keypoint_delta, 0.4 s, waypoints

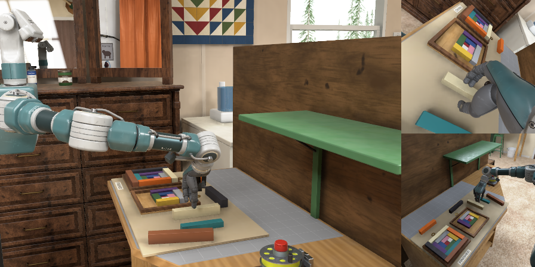R -34 444 1213, -1 100 1, -30 -2 95, 38, tips 15 20 124, 23 74 126, 7 74 126, -10 40 66, -22 39 60. Base. Camera 517, 0 19 98, 100 1 0

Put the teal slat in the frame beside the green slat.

R535508426497503509495495517t500500500i500500500m500500500r500500500l500500500
